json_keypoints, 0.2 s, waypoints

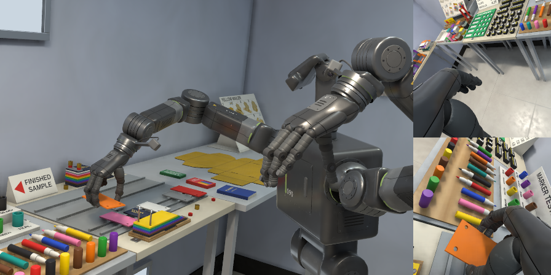R 588 -165 92, 0 0 -100, 90 43 0, 53, tips 15 12 125, 24 80 125, 6 80 125, -10 41 59, -21 40 54. L 381 495 354, 0 0 -100, -100 0 0, 96, tips 15 12 123, 21 -106 124, 4 -106 125, -13 -107 122, -28 -104 102. Base. Camera 788 1195 556, -32 -93 -19, -95 31 10
{"right": {"points": [587.9, -165.2, 212.0, 554.6, -181.1, 92.1, 620.6, -149.3, 91.9], "thumb": [15.3, 12.0, 124.6], "index": [23.9, 80.2, 125.3], "middle": [6.2, 80.4, 125.5], "ring": [-9.7, 40.6, 59.4], "little": [-21.1, 39.6, 54.1]}, "left": {"points": [381.6, 494.8, 473.9, 323.4, 494.6, 354.0, 439.4, 494.6, 353.8], "thumb": [15.0, 12.0, 123.1], "index": [21.1, -105.6, 124.2], "middle": [4.0, -106.2, 125.3], "ring": [-12.6, -106.9, 121.5], "little": [-28.2, -104.4, 102.2]}, "base": [0.0, 0.0, 0.000]}

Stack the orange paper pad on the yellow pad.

{"right": {"points": [584.5, -163.8, 231.7, 555.5, -171.7, 111.8, 612.7, -156.2, 111.6], "thumb": [16.1, 25.9, 123.3], "index": [23.4, 73.1, 125.5], "middle": [6.1, 73.2, 124.3], "ring": [-9.7, 41.6, 56.4], "little": [-21.1, 40.6, 52.1]}, "left": {"points": [381.2, 494.5, 474.0, 323.1, 494.4, 354.0, 439.1, 494.5, 353.9]}, "base": [-0.1, 0.4, 0.000]}
